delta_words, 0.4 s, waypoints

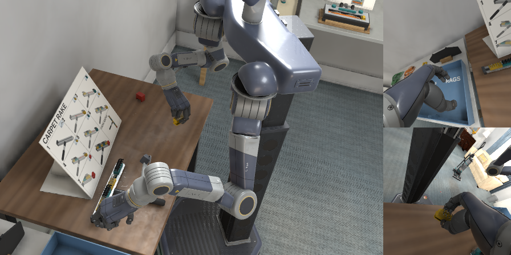R 59 1103 1200, 0 100 0, 69 0 -73, 17, tips 15 31 124, 24 64 125, 6 64 125, -10 43 56, -22 42 51. L -120 1029 658, 0 100 0, 99 0 12, 58, tips 15 -10 124, 24 -83 125, 6 -83 125, -10 -40 66, -21 -39 60. Base. Camera 1238, 7 69 72, 100 -10 0

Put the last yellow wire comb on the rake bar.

R left 57 down 15 near 99 tipnear 11 cw 23 tipright 2 close 14t501513496i499493498m500494497r500499500l501500500 L right 0 open 1t500500500m500500500r500500500l500500500 B500500500
